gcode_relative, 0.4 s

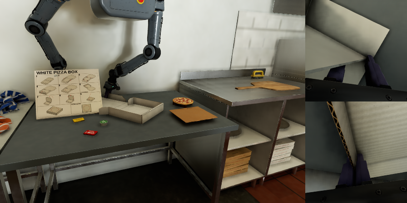R 385 -39 20, 35 20 -91, -41 91 4, 8. L 335 347 32, -23 28 -93, 97 2 -23, 40. Base. Camera -1005 526 461, 76 -56 -31, -59 -81 2

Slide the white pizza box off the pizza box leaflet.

T1 G91 G1 X-1.7 Y-0.3 Z-0.9 A0.0 B0.0 C0.0 S0.5
T2 G91 G1 X-2.2 Y3.8 Z0.1 A0.0 B0.0 C0.0 S40.0
